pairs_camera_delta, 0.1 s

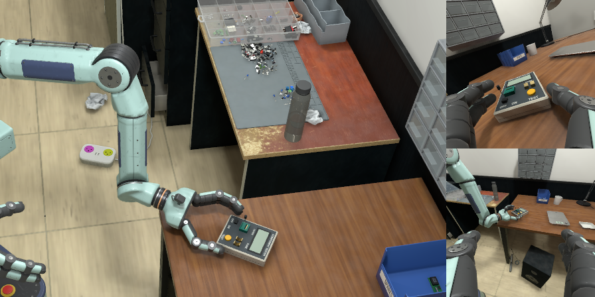R -431 197 1568, 79 8 60, 38 71 -60, 152, tips 0 -92 177, 15 90 178, -15 90 178. L 10 213 1937, 91 40 -8, -39 82 -42, 102, tips 0 63 177, 15 -61 178, -15 -62 178. Camera 1593, 8 -69 -72

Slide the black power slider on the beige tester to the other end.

R: position x=+0 y=+0 z=+0 | L: position x=+0 y=+0 z=+0 rotation rx=-0.2 ry=+0.1 rz=+0.2 grip=+1 index index_x=+0 index_y=+0 index_z=+0 middle middle_x=+0 middle_y=+0 middle_z=+0
